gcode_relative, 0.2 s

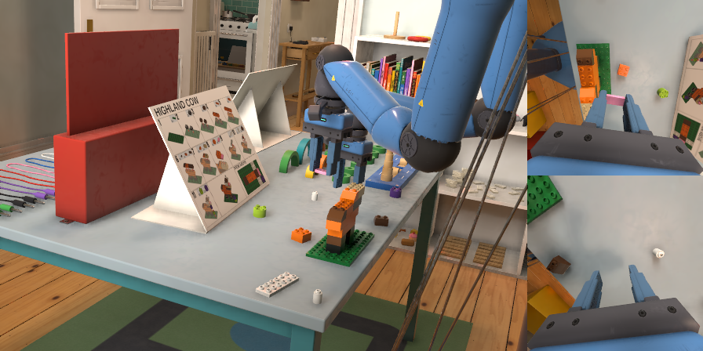R 400 -239 62, 0 0 -100, 97 -26 0, 49. L 381 3 169, 1 0 -100, 99 -16 1, 31. Base. Camera -66 1207 520, 42 -86 -29, -89 -46 7

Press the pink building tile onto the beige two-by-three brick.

T1 G91 G1 X0.1 Y-0.3 Z0.0
T2 G91 G1 X-31.3 Y-39.0 Z5.2 A-0.4 B-0.4 C5.3 S0.0
